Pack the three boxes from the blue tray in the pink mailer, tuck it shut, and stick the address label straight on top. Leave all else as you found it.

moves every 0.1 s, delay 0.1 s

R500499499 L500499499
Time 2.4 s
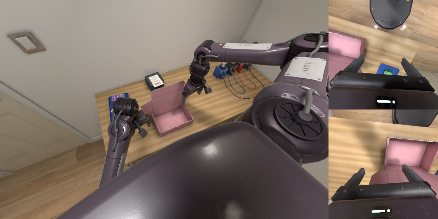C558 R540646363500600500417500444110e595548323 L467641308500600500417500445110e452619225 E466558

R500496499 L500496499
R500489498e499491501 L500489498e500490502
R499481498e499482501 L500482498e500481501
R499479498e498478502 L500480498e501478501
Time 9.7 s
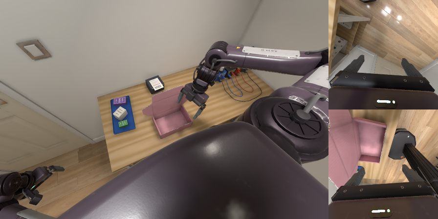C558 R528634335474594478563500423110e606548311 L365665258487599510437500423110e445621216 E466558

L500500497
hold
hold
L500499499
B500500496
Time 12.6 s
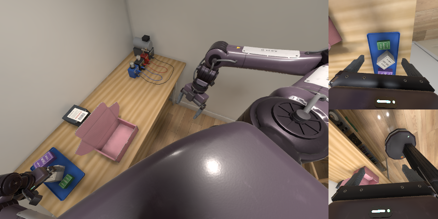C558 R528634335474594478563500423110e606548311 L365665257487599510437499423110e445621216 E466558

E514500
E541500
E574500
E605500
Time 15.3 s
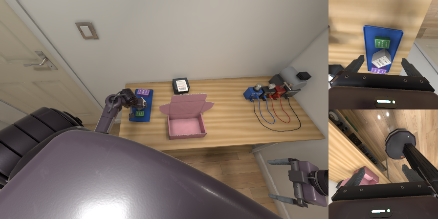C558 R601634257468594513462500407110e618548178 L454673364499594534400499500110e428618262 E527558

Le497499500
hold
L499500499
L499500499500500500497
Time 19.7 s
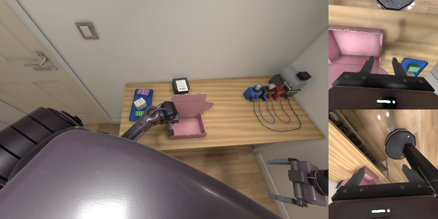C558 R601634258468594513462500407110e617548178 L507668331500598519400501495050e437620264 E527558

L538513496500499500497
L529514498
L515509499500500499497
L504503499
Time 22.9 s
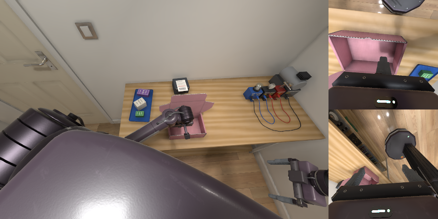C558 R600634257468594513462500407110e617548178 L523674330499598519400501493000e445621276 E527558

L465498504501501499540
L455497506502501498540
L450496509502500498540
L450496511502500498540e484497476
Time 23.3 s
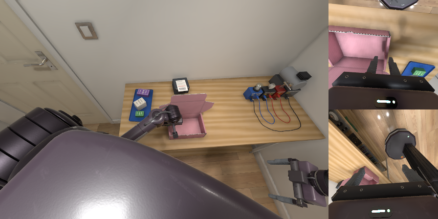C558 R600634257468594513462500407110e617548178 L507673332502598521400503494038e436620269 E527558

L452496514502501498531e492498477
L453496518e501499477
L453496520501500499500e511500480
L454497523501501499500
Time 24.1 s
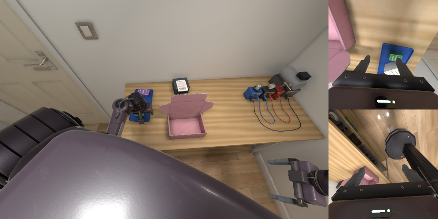C558 R601634258468594513462500407110e617548178 L468671352505597522400506497076e442621256 E527558

L469518531497502504500
L475522522497502504500
L482520512497501503500
L491510504
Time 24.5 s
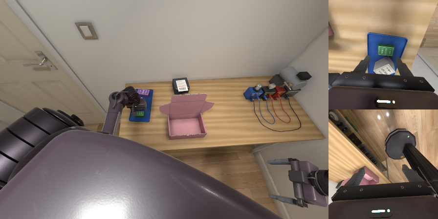C558 R601634257468594513462500407110e618548177 L455680364501599516400500501076e439620271 E527558

L498502500
hold
hold
hold
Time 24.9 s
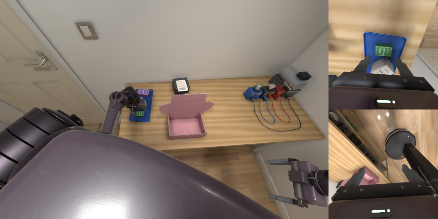C558 R601634257468594513462500407110e617548178 L455681364500599516400500500076e438620272 E527558

hold
hold
L500500500
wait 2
L500513499
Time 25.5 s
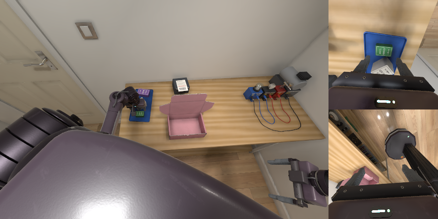C558 R601634257468594513462500407110e617548178 L455681364500599516400500500076e438620272 E527558

L500527499500500500497
L498530499
L498524499
L499515499500500500497
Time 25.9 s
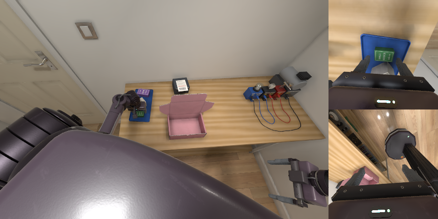C558 R601634257468594513462500407110e617548178 L455690364500599516400500500073e433619273 E527558

L500507499
L500501500501501500497
hold
L499499499500500499497
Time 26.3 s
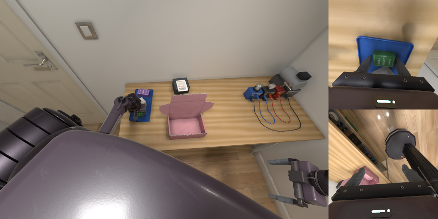C558 R601634257468594513462500407110e617548178 L455695364500599516400500501067e431618274 E527558

L499500499
L500500499500500500497
hold
L499499500500500500497
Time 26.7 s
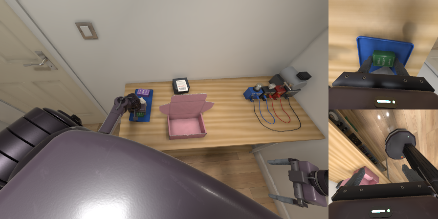C558 R601634257468594513462500407110e618548178 L455695364500599516400500501061e431618274 E527558

hold
L499500499500500500497
hold
L500497499
L500485499
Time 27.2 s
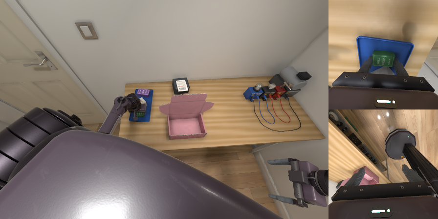C558 R601634257468594513462500407110e617548178 L455695364500599516400500501059e431618274 E527558

L502472496
L508467485501499501500
L517469473502498502500
L524473467502499502500
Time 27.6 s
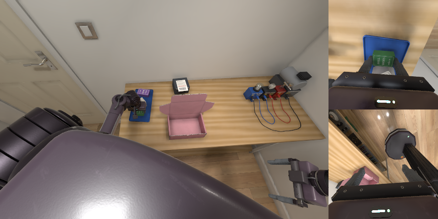C558 R601634257468594513462500407110e618548177 L457685361500599517400499500059e435620269 E527558

L530478466501499501500
L534483468
L536485470
L538487472499499499500
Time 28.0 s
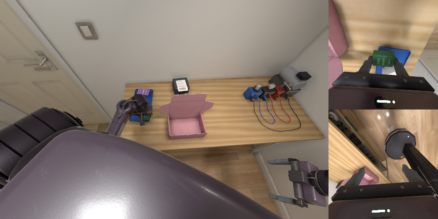C558 R601634258468594513462500407110e617548178 L470675347497598519400498498059e436620258 E527558

L540489474499499498500
L543491476498499498500
L544493479498499498500
L546496484498499498500
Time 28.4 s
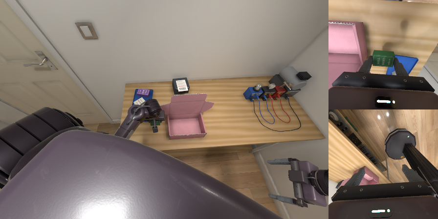C558 R601634258468594513462500407110e617548178 L491669334499599517400499497059e437620257 E527558

L547499488498499498500
L548502492
L546506494500499499500
L539510498
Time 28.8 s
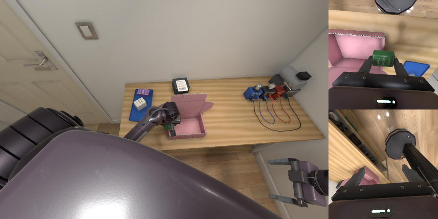C558 R600634258468594513462500407110e617548178 L512670330500599515400501495059e443621268 E527558

L529512501500499500500
L514508501
L503502499
L499499499
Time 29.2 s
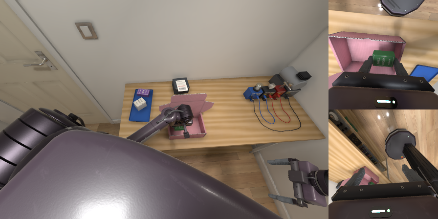C558 R600634257468594513462500407110e617548178 L522674330499599515400500494059e447621273 E527558

hold
L500502500
L505515501
L508530501501500501500
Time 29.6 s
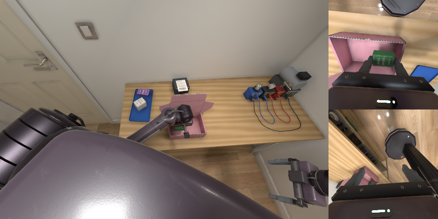C558 R600634258468594513462500407110e617548178 L523675330500599515400501494059e447621275 E527558

L505537501e501496523
L500537501
L499529500
L498519499500500499509
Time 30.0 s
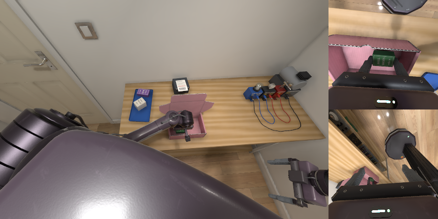C558 R600634257468594513462500407110e617548178 L525691330498599516400499494059e447619283 E527558

L499509499
L499503499
hold
hold
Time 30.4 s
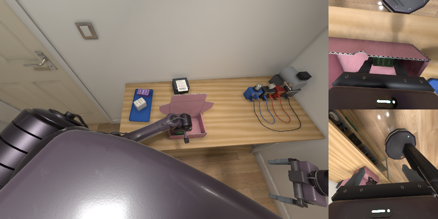C558 R600634257468594513462500407110e617548178 L525695330499599516400500494060e447619283 E527558

L499499500
hold
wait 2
L499482500
L498464499
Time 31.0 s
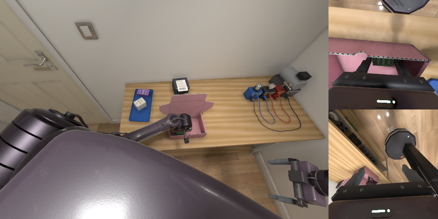C558 R600634257468594513462500407110e617548178 L525695330499599516400500494068e447619283 E527558

L492456498500499500500
L484457498500497500523
L468466498499496500500
L455476499499495500500
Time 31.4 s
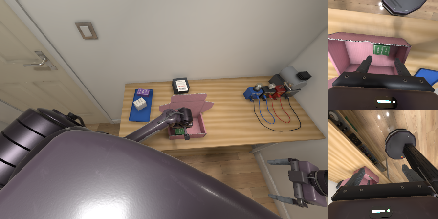C558 R600634257468594513462500407110e617548178 L521675330499599516400501491068e444621272 E527558

L448484502500494501500
L446487506500494502500
L447489511501494503500
L448491515501493503500
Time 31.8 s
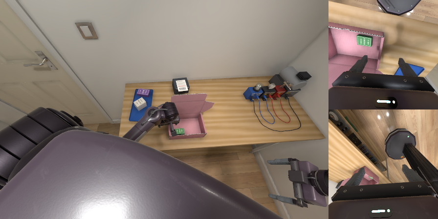C558 R600634258468594513462500407110e617548178 L499668332497599516401500483091e438620259 E527558

L449492520502492503500
L452493525502492503500e502500499
L456495532503492504500e503501510
L460498536503491503500e499502519
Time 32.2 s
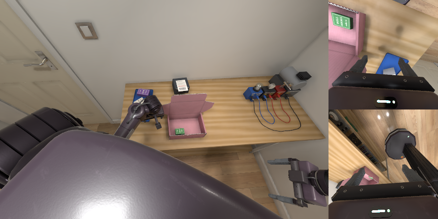C558 R601634258468594513462500407110e617548178 L480665340492598517404497473091e437620256 E527558

L465501540503491503500
L469503544503491503500
L474506546503491501500
L478509547503491500500
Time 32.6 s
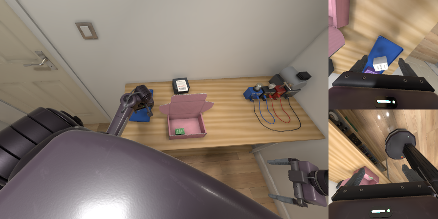C558 R601634258468594513462500407110e617548178 L465666358485597520409494460091e437620267 E527558

L482514546502491498500
L485519543501490496500
L488521533500491496500
L491520521499493496500
